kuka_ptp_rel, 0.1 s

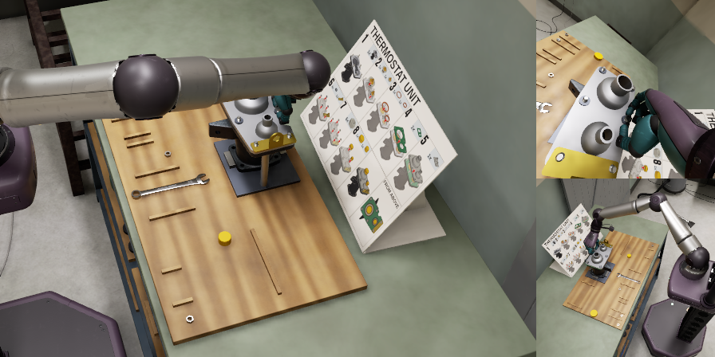R joints 33 71 52 62 -13 60 -85, 653 24 981, 0 0 -100, 11 99 0, 9, tips 18 31 106, 17 65 108, 6 43 74, -10 41 65, -21 39 59. Torso joints 782. Base. Camera 175 -1045 2104, 26 61 -75, 94 -35 5

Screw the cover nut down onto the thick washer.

PTP_REL {A1 -0.99, A2 0.10, A3 -0.08, A4 -0.48, A5 0.02, A6 -0.21, A7 0.59}
GRIP(7.9)
